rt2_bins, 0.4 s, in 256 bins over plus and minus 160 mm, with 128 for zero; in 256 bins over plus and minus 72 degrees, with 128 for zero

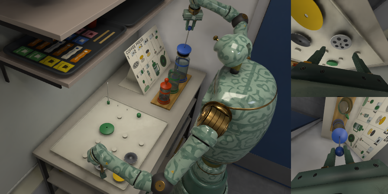R 407 -470 424, 9 -17 -98, 85 53 -1, 25. L 486 396 63, 26 -43 -87, 86 51 1, 86. Base. Camera 5 1010 1165, 30 -68 -66, -89 -46 6

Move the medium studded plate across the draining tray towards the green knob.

0 122 140 118 127 128 128 220 128 128 109 128 128 128 56 128 128 128
